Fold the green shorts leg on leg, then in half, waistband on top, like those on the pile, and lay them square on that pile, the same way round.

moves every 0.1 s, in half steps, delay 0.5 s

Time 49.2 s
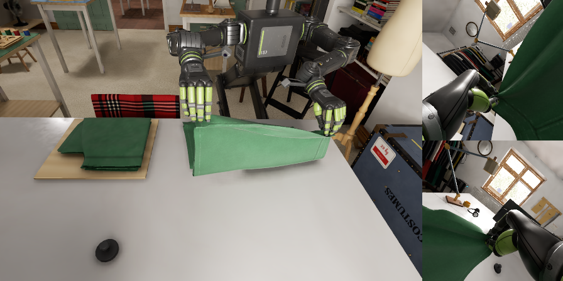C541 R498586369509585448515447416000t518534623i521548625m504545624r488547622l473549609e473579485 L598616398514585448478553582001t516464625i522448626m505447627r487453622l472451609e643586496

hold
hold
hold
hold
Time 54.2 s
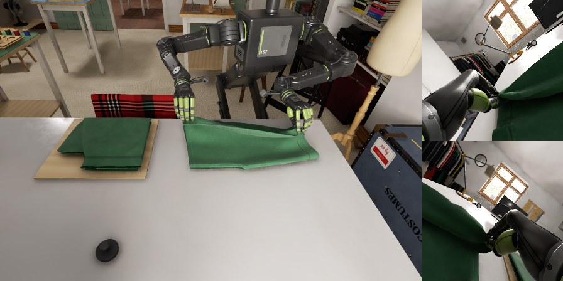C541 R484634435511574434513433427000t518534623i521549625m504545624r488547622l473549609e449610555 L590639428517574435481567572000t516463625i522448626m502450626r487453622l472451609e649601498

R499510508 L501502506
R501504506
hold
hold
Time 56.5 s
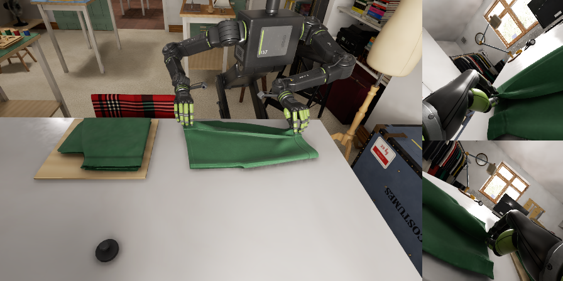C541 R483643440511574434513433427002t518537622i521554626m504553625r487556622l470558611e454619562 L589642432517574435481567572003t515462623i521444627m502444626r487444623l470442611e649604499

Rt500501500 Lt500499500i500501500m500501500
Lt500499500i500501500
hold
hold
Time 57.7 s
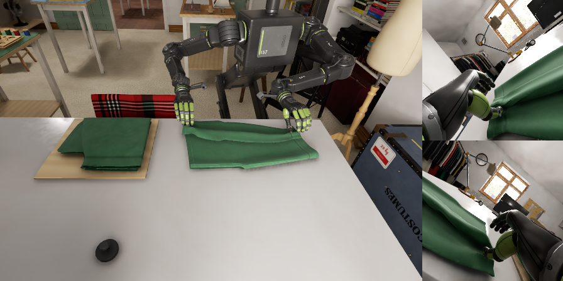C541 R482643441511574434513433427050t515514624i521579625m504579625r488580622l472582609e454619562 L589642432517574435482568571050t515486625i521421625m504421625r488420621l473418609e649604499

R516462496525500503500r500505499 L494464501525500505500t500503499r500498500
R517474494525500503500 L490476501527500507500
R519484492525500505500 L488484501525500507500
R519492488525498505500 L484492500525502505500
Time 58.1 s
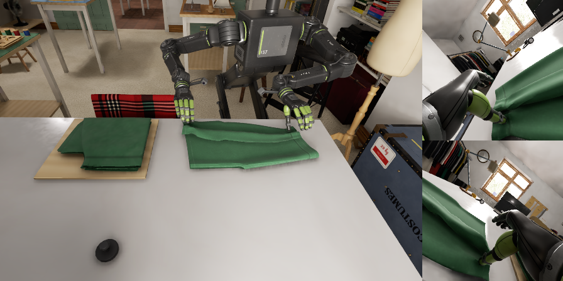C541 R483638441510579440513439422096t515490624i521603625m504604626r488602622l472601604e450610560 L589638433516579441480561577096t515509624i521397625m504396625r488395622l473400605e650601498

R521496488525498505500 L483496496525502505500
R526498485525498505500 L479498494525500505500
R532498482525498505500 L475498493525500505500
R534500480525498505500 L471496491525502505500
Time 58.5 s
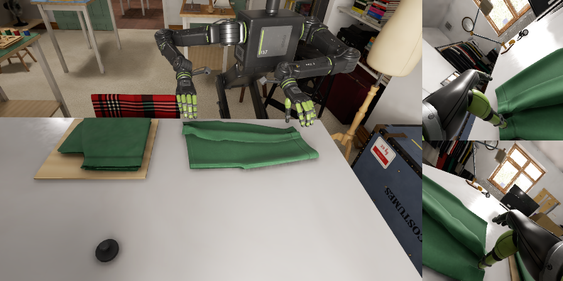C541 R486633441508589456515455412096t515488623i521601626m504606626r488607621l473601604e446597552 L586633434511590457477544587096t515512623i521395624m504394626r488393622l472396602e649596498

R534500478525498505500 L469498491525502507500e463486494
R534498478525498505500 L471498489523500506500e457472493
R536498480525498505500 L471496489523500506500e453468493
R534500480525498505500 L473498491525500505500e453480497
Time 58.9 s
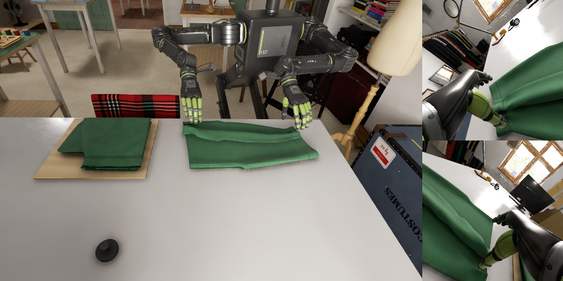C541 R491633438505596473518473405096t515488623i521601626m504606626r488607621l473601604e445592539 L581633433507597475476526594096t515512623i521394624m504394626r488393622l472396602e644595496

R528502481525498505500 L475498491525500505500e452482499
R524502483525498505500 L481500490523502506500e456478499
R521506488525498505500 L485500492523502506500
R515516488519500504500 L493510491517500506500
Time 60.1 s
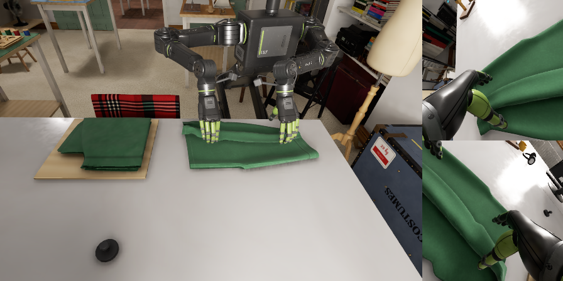C541 R504643428497598517521517404096t515488623i521601626m504606626r488607621l473601604e456585505 L569641427496598517478482596096t515512623i521394624m504394626r488393622l472396602e622591495

hold
hold
hold
hold
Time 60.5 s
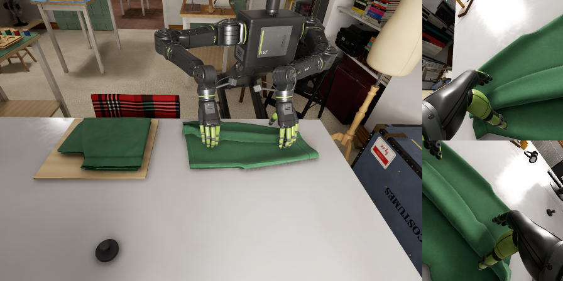C541 R505646428497599517521517404096t515488623i521601626m504606626r488607621l473601604e456585504 L569644427496598518478482596096t515512623i521394624m504394626r488393622l472396602e622593495

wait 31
R500498502 L500498504
hold
R500500504
L502500502
R502500502
hold
R502500502 L502498504
L502500504
R500500502
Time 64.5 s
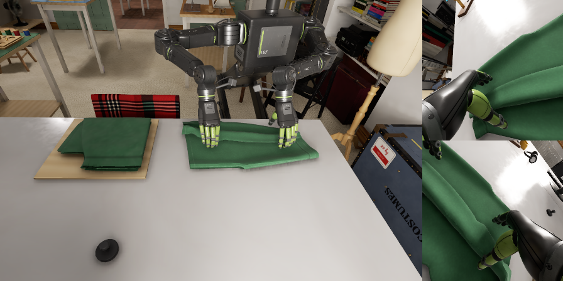C541 R504646428497599517521517404096t515488623i521601626m504606626r488607621l473601604e456585505 L569644427496598518478482596096t515512623i521394624m504394626r488393622l472396602e622593495

hold
L500498502
hold
hold
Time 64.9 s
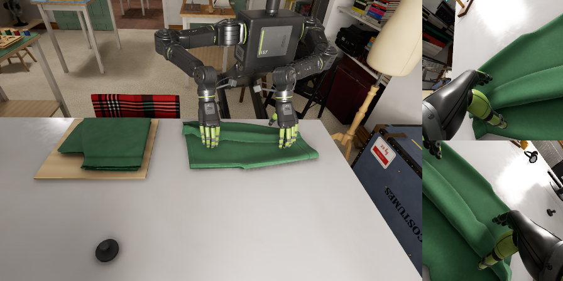C541 R505646428497599517521517404096t515488623i521601626m504606626r488607621l473601604e456585504 L569644427496598518478482596096t515512623i521394624m504394626r488393622l472396602e623593495

hold
hold
hold
hold
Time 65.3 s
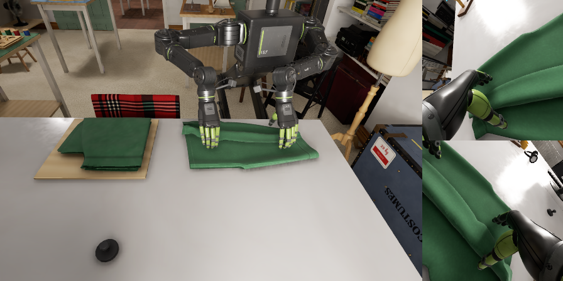C541 R504647428497599517521517404096t515488623i521601626m504606626r488607621l473601604e456585504 L569645427496598518478482596096t515512623i521394624m504394626r488393622l472396602e623593495

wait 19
R501498508 L501498508
R500498514 L500498514
R498498520 L498498520
R497496525 L497498525
R495498529 L495498529
R495498529 L495498529
R493498529 L495498529
R495498527 L495498529
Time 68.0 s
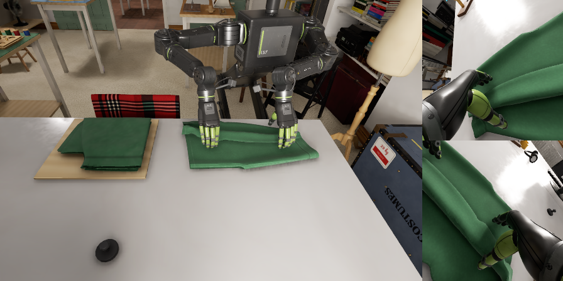C541 R504647430497599517521517404096t515488623i521601626m504606626r488607621l473601604e455586506 L569645429496598517478482596096t515512623i521394624m504394626r488393622l472396602e624593495

R495498529 L495498529
R495498529 L495498529
R495498529 L495498529
R495496527 L495498529
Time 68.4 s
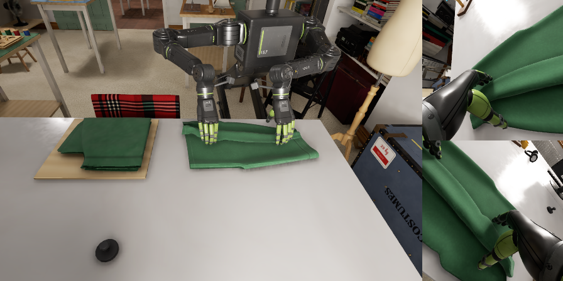C541 R503647435497599516521517404096t515488623i521601626m504606626r488607621l473601604e452586511 L567645434496598517478482596096t515512623i521394624m504394626r488393622l472396602e627594495

R495496527 L495498529
R495498527 L495498527498500500500e508496501
R496498523 L496498521
R498498514 L498498514
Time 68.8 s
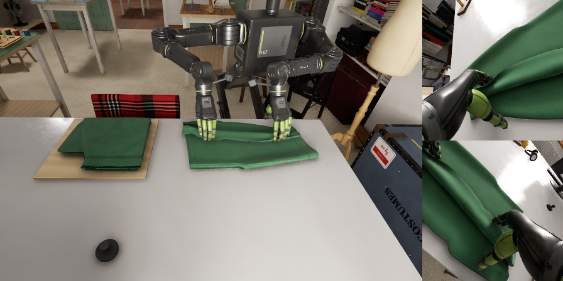C541 R501647441497599516521517404096t515488623i521601626m504606626r488607621l473601604e450587516 L566645440496598517478482596096t515512623i521394624m504394626r488393622l472396602e629595495

R499498508502498502500
L500498504
R502496502500500500500
Ri500505498
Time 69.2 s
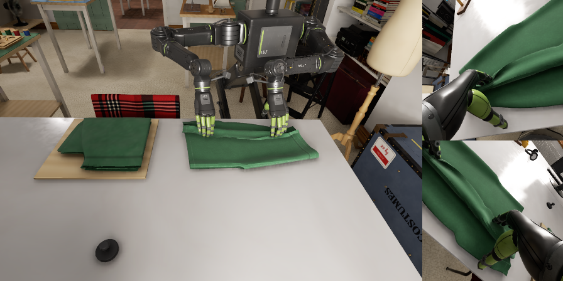C541 R500647446497599516521517404096t515488623i521601626m504606626r488607621l473601604e449588521 L565645446496599516478483596096t515512623i521394624m504394626r488393622l472396602e631595495

R500498502
hold
hold
Ri500504499
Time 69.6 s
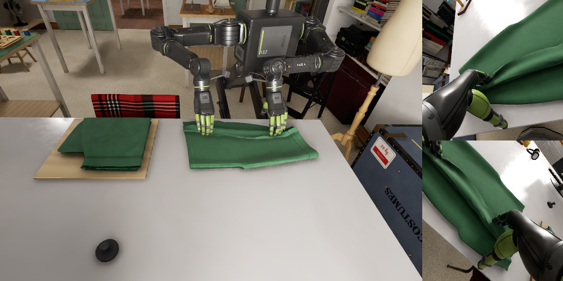C541 R500647448496598517522518404096t515488623i521601626m504606626r488607621l473601604e449588522 L564645447496599516478483596096t515512623i521394624m504394626r488393622l472396602e631595495

hold
hold
hold
hold
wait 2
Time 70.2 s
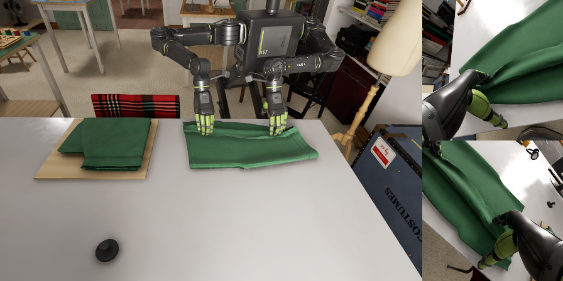C541 R500647448496598517522518404096t515487623i521604625m504606626r488607621l473601604e448588522 L564645447496599516478483596096t515512623i521394624m504394626r488393622l472396602e631595495

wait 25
R501496508 L501498508
R498496514 L500498514
R496496521 L498496518
R495496525 L496496523
R495496527 L495496525502502502500
R495496529 L495496525
R495496529 L497496525
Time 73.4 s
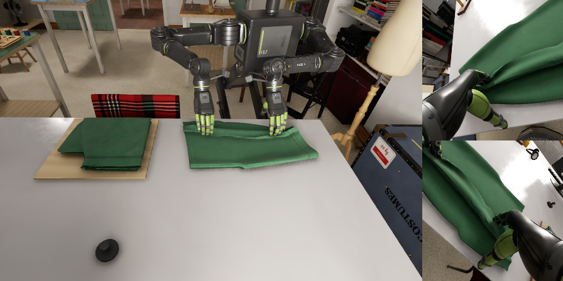C541 R500647448496598517522517404096t515488623i521606624m504606626r488607621l473601604e448588523 L564645448496599516478483596096t515512623i521394624m504394626r488393622l472396602e631595495

R495498527 L495496525
R495498527 L494498523
R495496527 L494498523
R496496521 L498496520
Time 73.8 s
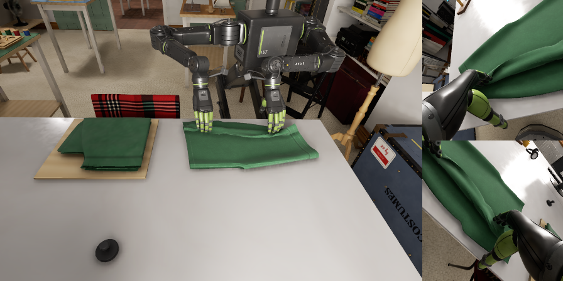C541 R498646453496598517522517404096t515487623i521606624m504606626r488607621l473601604e447588528 L563644452496598517479482596096t515512623i521394624m504394626r488393622l472396602e632595495

R498498516m500500499e498510520 L500496516
R499498510
hold
R500498502500500500500
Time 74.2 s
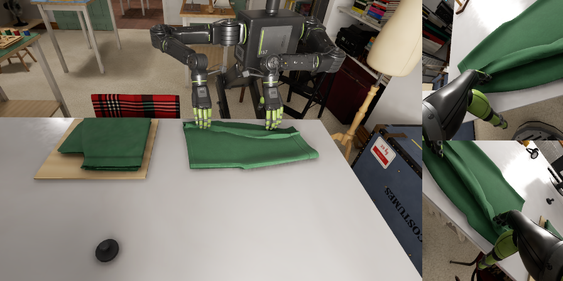C541 R497646459496598517522517404096t515487623i521606624m504606626r488607621l473601604e446589534 L562644457496598517479482596096t515512623i521394624m504394626r488393622l472396602e632596495

L500498502
L500498502
R502498500m500499501
hold
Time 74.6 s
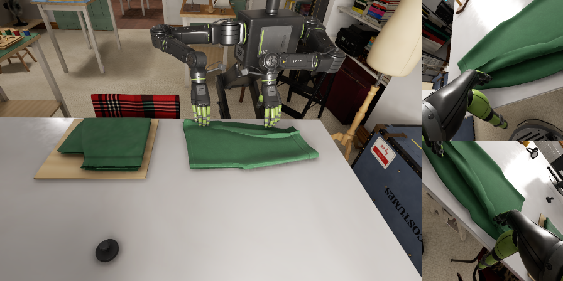C541 R496646462496599517522517404096t515487623i521606624m504607625r488607621l473601604e446590537 L561644459496598517479482596096t515512623i521394624m504394626r488393622l472396602e632596495

hold
hold
hold
hold
hold
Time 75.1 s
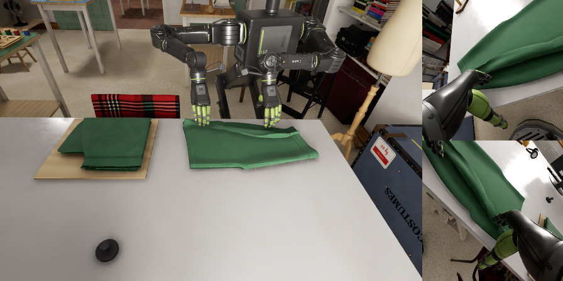C541 R496646461496599517522517404096t515488623i521606624m504607625r488607621l473601604e446590537 L561644459496598517479482596096t515512623i521394624m504394626r488393622l472396602e632596495

hold
hold
Rm500499500
hold
hold
Rm500499500
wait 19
Rm499500500
hold
hold
hold
hold
hold
Rm500499500
hold
hold
hold
hold
hold
hold
Rm500499500
hold
hold
hold
hold
hold
hold
hold
Rm501500500
hold
hold
Rm500500501
Rm499500501
R502498502
Rm499499500
hold
hold
hold
Rm500499500
Rt500501500i500497501r500496500l499500500 Lt500494501i500505501m500505499r500505500l500503502
R500498504t500506502i500494502m500498500r500492500l500498501 L502492500m500505499e498484498
R501498506t500503501i500498501m500497500r500498500l500501499 L502484500m500505500e500474498
R499500510m500497500 L502472500r500502500e500464498
R499500512t500499500m500497500 L502464498e498466498
R498500518m500497500l499504498 L505462487500498500500e496470498
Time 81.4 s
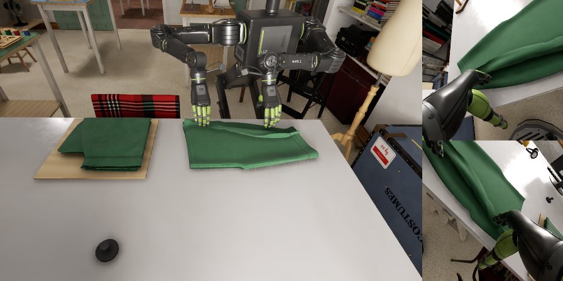C541 R496646461496599517522517404096t515488623i521605624m504606625r488606621l472601604e446590536 L561644459496598517479482596096t515511623i521396625m504395625r488394622l472396603e632596495

R496498523 L506466479e492482499
R496498521500502500500 L507478469
R498498516m499499500 L508492461
R497498512m500501500 L509498457
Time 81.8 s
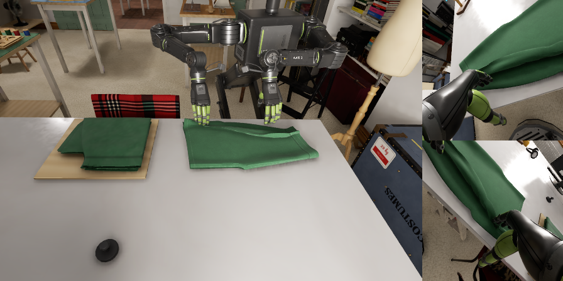C541 R496646463496599517522517404096t515491624i521602625m504604625r488604621l473599605e445590538 L561639459496598517479482596092t515506624i521399625m504400625r488399622l472399604e632589495

R499498510m500501500 L509498459498500500500
R499498510 L509498459
R499496510 L509498459
R497496512 L509500459
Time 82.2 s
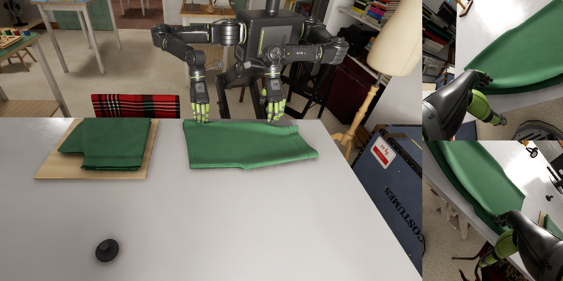C541 R495646467497599517521517404096t515490624i521602625m504602625r488604621l472602604e445591543 L562635452496598518478482596092t515506624i521399625m504400625r488399622l472399604e631587495

R498496516 L510502461
R498496518 L509514469
R498496518 L506528479
R500494514 L503538490
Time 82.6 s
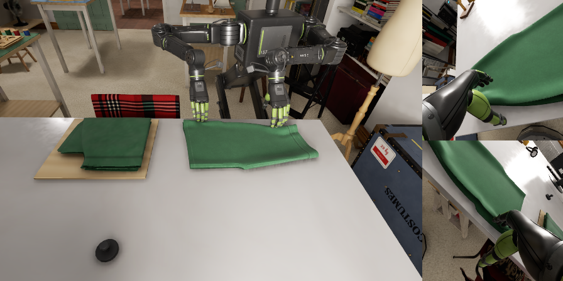C541 R494646469497599517521517404096t515490624i521602625m504603625r488604621l472602604e445591545 L564635443496598517478482596092t515506624i521399625m504400625r488399622l472399604e629587495

R499494510 L503538494e490514499
R501496506 L504528498
R500496504 L502516500
hold
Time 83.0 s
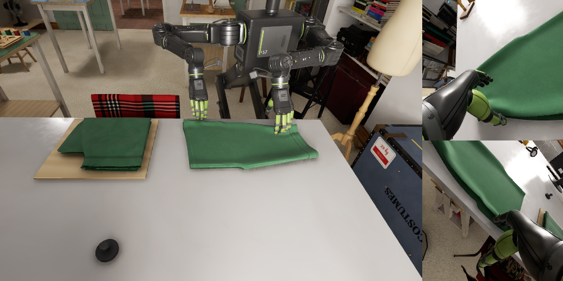C541 R493646473496599517521517404096t515490624i521602625m504603625r488604621l472602604e445591550 L566638436496598517478482596092t515506624i521399625m504400625r488399622l472399604e626589495

hold
hold
R502488502t500514501i500490500m500488500r500487500l500490505 L502488502t500486500i500513500m500512500r500511500l500509504
R502474500498502500500 L502476500498502498500
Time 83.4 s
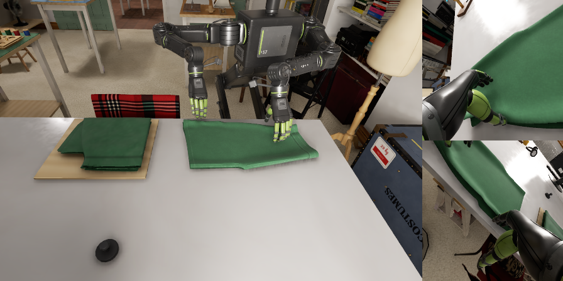C541 R493645474497599517521517404096t515490624i521602625m504603625r488604621l472602604e446591551 L566645435496598517478482596092t515506624i521399625m504400625r488399622l472399604e626592495

R504454496496504500500t500512500i500490499m500488500r500488500l500490504 L506456497496506498500t500487500i500511500m500512500r500511500l500509504
R507440489496506500500t500508499i500491499m500488500r500487500l500488502 L508442495496508498500t500494500i500511500m500512500r500511500l500510502
R510442485496512500500t500510500i500489500m500488500r500488500l500495500 L511442493496512498500t500493500i500505500m500505500r500510500
R512452481496518500500t500505500i500497500m500498500r500494500l500497499e497504470 L511452491496520500500t500494500i500505500m500505500r500504500
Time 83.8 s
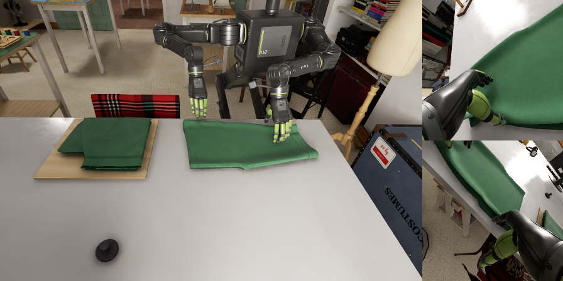C541 R493644474496599517521517404092t515493624i521600626m504601625r488601621l472600605e446591551 L566644435496598517478483596087t515504624i521402626m504402625r488402622l472401605e626591495

R516466480496522500500t501517499i500492500m500497500r500497500l500499499 L515468488494526501500t500496500m500501500r500503500l500503500
R522478477494526501500t500503500i500496500m500497500 L517480488494528503500t500489499i500507499m500504499
R529484475494528501500t500504500m500497500 L521484488496530502500t500497500i500502500m500501500
R533484470494528501500t499495500m500498500 L526486485496532500500t501489499i500506500m500504500e532486502
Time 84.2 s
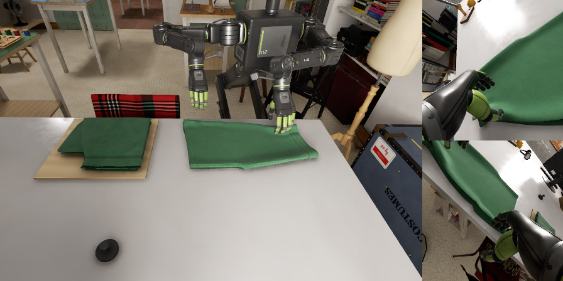C541 R494634472497599514516514402061t515508624i521585625m504584625r488583621l473583610e445591548 L567634434498599514484486598057t515490624i521418626m504418625r488417622l472415610e628586495

R540484463494528503500 L530486481494532501500t500505500i500498500m499500500e532480502
R546484459494528503500 L534484476494532503500e535490504
R551484454496528500500 L538486476496532502500t499507501i500497500m500499500e528498503
R555486450496528500500 L541486473496530502500e527504503
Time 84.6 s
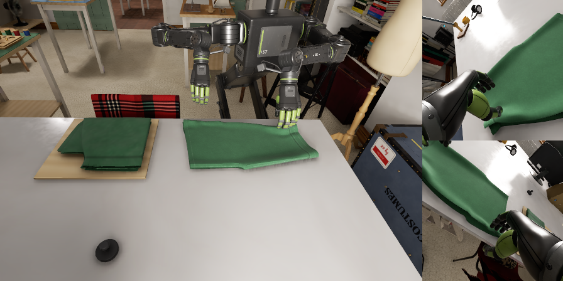C541 R498629467499599511497511401048t515517625i521579625m504580625r488580621l473582609e445590539 L570628431500599510505490599045t515481624i521423625m504421625r488420622l472418610e634585495

R555486450494528501500 L541488473496530502500
R557484449494528501500 L541484473494530503500
R557488451494526501500 L541490473496528500500
R557486449494524501500 L543486473496528500500
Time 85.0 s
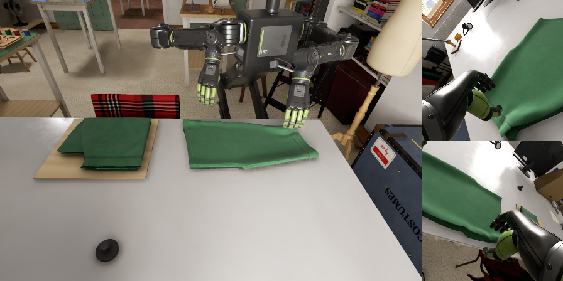C541 R508626457500600507476507403050t515514624i521579625m504580625r488580621l473582609e449586519 L577626425501600506529494596049t515485624i521421625m504421625r488420622l472418610e642582496

R555488452496524502500 L541490475496526500500
R551490454496522502500 L540490475496524500500
R539492467496514500500 L526492483496518500500
R522494483498508500500 L515494492498510500500
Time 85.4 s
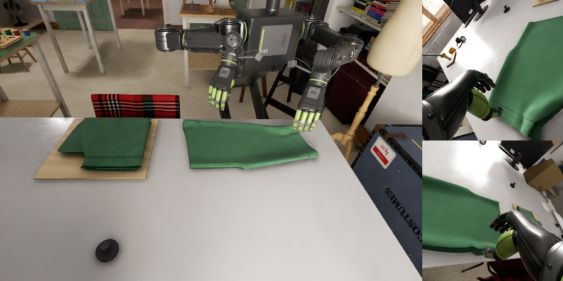C541 R520623446501600503457503410050t515514624i521579625m504580625r488580621l473582609e461581498 L586623419501600503549497587050t515486625i521421625m504421625r488420622l472418610e646584496

R509494495498504500500 L506494499498504500500
hold
hold
hold
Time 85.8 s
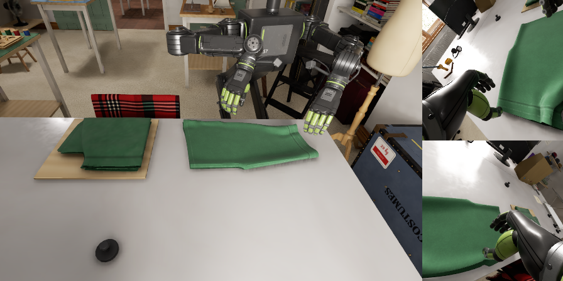C541 R530622436500600501444501417050t515514624i521579625m504580625r488580621l473582609e473579484 L594622413500600500563500577050t515486625i521421625m504421625r488420622l472418610e646585496

hold
hold
R502498502 L504498504 B500500499
R504498502 L506498503 B500501497
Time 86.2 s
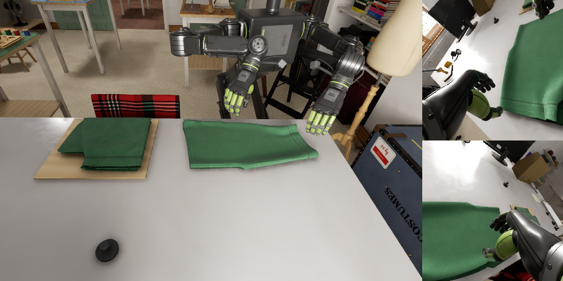C541 R531621435500600500442500418050t515514624i521579625m504580625r488580621l473582609e475578483 L595621413500600500565500576050t515486625i521421625m504421625r488420622l472418610e645585496

R506498501500498500500 L507498505500498500500 B501501496
R508498501 L509498505 B501501496
R508498499500498500500 L511498505500498500500 B501501495
R508496499500498500500 L511498505500498500500 B501502494
R510496499500496500500 L513496507500496500500 B501502493
R514496498 L515498506 B501502492
R514498498500496500500 L515498506500496500500 B501502491
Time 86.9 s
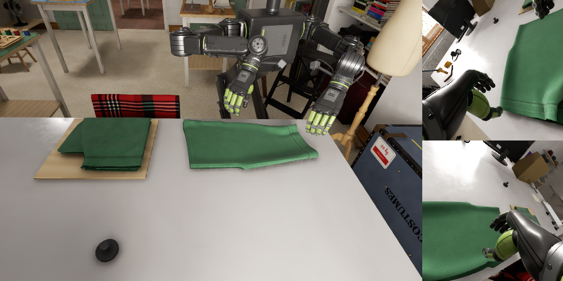C541 R531621435500600500442500418050t515514624i521579625m504580625r488580621l473582609e475578483 L595621413500600500565500576050t515486625i521421625m504421625r488420622l472418610e647585496

R514498498500496500500 L517498506500496500500 B502503490
R516498496498496500500 L519498508500496500500 B502503489
R518496496498496500500 L521498508500496500500 B502503488
R518496496500494500500 L521498508500494500500 B502503487
